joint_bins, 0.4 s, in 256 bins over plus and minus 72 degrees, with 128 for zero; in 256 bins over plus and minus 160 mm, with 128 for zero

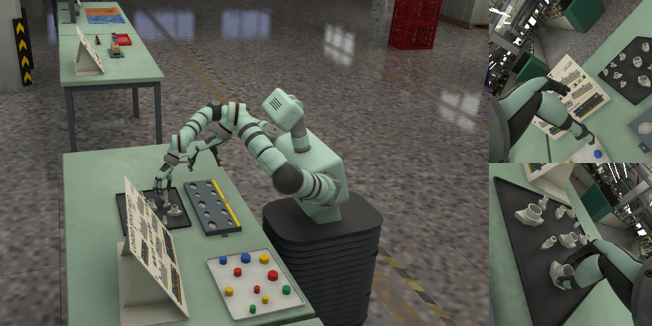R joints 105 78 -88 106 96 -51 41, 606 -205 36, 0 0 -100, 87 50 1, 21, tips 13 20 105, 18 54 106, 4 54 106. L joints 131 66 -64 104 132 -122 109, 522 122 302, 0 0 -100, -100 0 0, 81, tips 13 10 103, 18 -89 104, 3 -90 105. Torso joints 115. Base. Camera 909 1563 1056, -31 -84 -44, -95 32 4

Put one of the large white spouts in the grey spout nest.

129 128 128 128 129 127 128 17 128 132 127 128 127 127 128 128 127 128 128 128 128 128 128 128 255 128 128 128 128 128 128 128 128 128 128 128 128 128
